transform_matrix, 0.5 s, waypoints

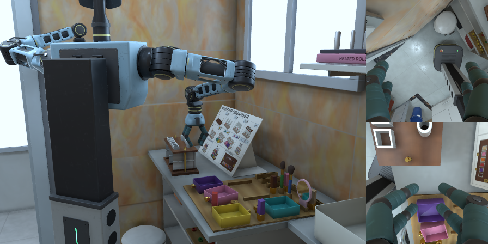R 360 -247 171, 1 0 -100, 57 -82 1, 29, tips 19 -20 131, 19 25 132, -19 23 131, -19 -23 131. L 353 335 451, 0 0 -100, 0 -100 0, 112, tips 19 66 131, 19 -66 131, -19 -66 131, -19 66 131. Base. Camera -952 -696 568, 91 35 -21, 36 -93 -1
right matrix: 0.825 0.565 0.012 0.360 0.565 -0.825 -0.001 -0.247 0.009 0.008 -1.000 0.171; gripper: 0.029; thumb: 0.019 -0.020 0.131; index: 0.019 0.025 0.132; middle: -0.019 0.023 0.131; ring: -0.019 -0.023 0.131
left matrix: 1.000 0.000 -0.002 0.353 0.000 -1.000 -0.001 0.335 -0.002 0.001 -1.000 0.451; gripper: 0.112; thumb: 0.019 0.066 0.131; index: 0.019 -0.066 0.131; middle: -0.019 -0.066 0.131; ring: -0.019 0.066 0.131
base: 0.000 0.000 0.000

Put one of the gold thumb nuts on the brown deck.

right matrix: 0.814 0.581 0.004 0.248 0.581 -0.814 -0.004 -0.365 0.001 0.005 -1.000 0.135; gripper: 0.000; thumb: 0.019 -0.011 0.129; index: 0.019 0.009 0.128; middle: -0.019 0.009 0.128; ring: -0.019 -0.009 0.128
left matrix: 1.000 0.000 -0.001 0.353 0.000 -1.000 0.000 0.335 -0.001 0.000 -1.000 0.451
